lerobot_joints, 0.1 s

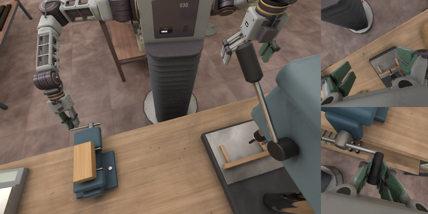R joints 102 101 -113 111 -93 50 -4, 513 -536 972, 49 13 -86, 24 -97 -1, 22. L joints 139 47 -111 105 125 -98 55, 471 186 1296, 0 0 -100, 0 100 0, 112. Torso joints 391. Camera 848 -84 1655, -51 -1 -86, 4 100 -4
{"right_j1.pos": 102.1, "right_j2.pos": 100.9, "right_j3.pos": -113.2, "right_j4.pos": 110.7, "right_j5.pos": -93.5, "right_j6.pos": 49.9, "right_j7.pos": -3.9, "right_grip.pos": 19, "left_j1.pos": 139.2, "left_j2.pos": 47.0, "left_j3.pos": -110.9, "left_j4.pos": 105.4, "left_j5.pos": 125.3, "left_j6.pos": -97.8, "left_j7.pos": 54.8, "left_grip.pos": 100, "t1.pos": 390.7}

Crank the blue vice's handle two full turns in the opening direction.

{"right_j1.pos": 97.5, "right_j2.pos": 98.3, "right_j3.pos": -116.5, "right_j4.pos": 110.6, "right_j5.pos": -98.0, "right_j6.pos": 42.8, "right_j7.pos": 0.4, "right_grip.pos": 11, "left_j1.pos": 139.1, "left_j2.pos": 46.9, "left_j3.pos": -110.9, "left_j4.pos": 105.3, "left_j5.pos": 125.3, "left_j6.pos": -97.8, "left_j7.pos": 54.7, "left_grip.pos": 100, "t1.pos": 390.6}
